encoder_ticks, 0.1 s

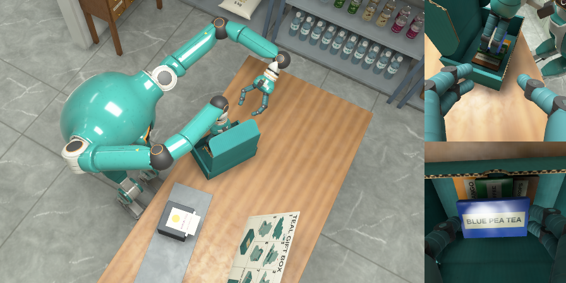R joints 139 5 -80 66 99 -94 21, 426 202 76, 19 -10 -98, 37 93 -3, 85, tips 0 -53 145, 12 49 146, -12 49 146. L joints 86 109 -58 86 159 -92 1, 435 370 159, -5 -79 -61, -100 7 0, 56, tips 0 37 146, 12 -36 147, -12 -36 147. Torso joints 382. Base. Camera 803 -440 1572, -25 37 -89, 79 61 4
3633,2110,1143,2799,3170,976,2287,85,0,-53,145,12,49,146,-12,49,146,3028,3288,1384,3030,3852,1006,2056,56,0,37,146,12,-36,147,-12,-36,147,382,0,0,2048

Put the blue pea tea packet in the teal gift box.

3608,2120,1132,2804,3181,1006,2277,70,0,-44,145,12,40,146,-12,41,146,3026,3286,1382,3029,3852,1007,2054,56,0,37,146,12,-37,147,-12,-36,147,384,0,0,2048
